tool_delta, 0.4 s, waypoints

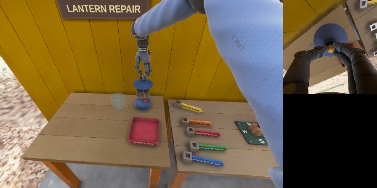R 9 488 832, 0 100 0, 76 0 -65, 14, tips 0 -18 175, 15 18 177, -15 19 177. Camera 802, 0 63 78, 100 0 0

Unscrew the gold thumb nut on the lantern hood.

R500501500500500408486t500509497i500493497m500492497
